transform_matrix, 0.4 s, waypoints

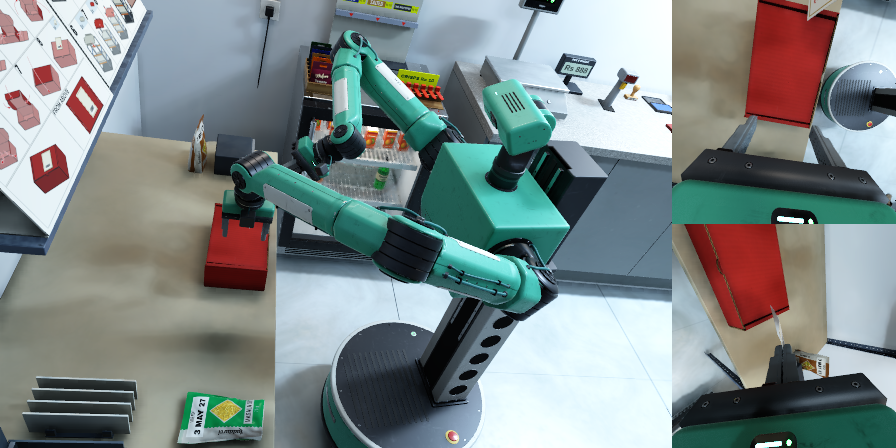R 539 -226 196, 72 -19 -67, 66 -11 74, 0. L 649 -23 178, 0 -15 -99, -99 14 -2, 78. Base. Camera 799 865 1052, -29 -69 -66, -96 21 20
right matrix: 0.213 0.660 0.720 0.539 0.976 -0.111 -0.187 -0.226 -0.044 0.743 -0.668 0.196; gripper: 0.000
left matrix: -0.144 -0.989 -0.004 0.649 -0.978 0.143 -0.153 -0.023 0.152 -0.018 -0.988 0.178; gripper: 0.078
base: 0.000 0.000 0.000

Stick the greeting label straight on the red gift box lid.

right matrix: 0.308 0.553 0.774 0.585 0.946 -0.091 -0.311 -0.164 -0.102 0.828 -0.552 0.195
left matrix: -0.134 -0.990 -0.044 0.670 -0.932 0.142 -0.334 -0.051 0.337 -0.003 -0.942 0.149
